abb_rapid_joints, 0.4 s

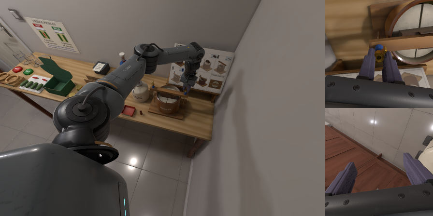R joints 1 34 -69 86 -70 -34 -139, -32 -165 789, -63 10 -77, 76 -8 -64, 94. L joints 71 60 -84 49 -76 0 121, 490 608 1045, 0 0 -100, -68 73 0, 20. Torso joints 702. Base. Head 75 57. Camera 178 67 1742, 14 52 -84, 97 -25 0
T_ROB_R: MoveAbsJ [0.6,34.4,-68.9,86.1,-70.1,-33.8,-139.2], vmax, fine, tool0;
T_ROB_R: g_MoveTo 94.0;
T_ROB_L: MoveAbsJ [70.8,59.7,-84.2,48.7,-75.6,-0.1,121.3], vmax, fine, tool0;
T_ROB_L: g_MoveTo 19.5;
Set_torso [702.1];
Set_base [0.0,0.0,0.0];
Set_head [75.4,57.2];

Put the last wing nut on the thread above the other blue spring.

T_ROB_R: MoveAbsJ [0.6,34.5,-68.9,86.2,-70.1,-33.8,-139.2], vmax, fine, tool0;
T_ROB_L: MoveAbsJ [70.3,59.4,-84.2,48.2,-75.0,0.1,121.1], vmax, fine, tool0;
T_ROB_L: g_MoveTo 0.4;
Set_base [0.0,-0.2,0.0];
Set_head [75.2,57.2];
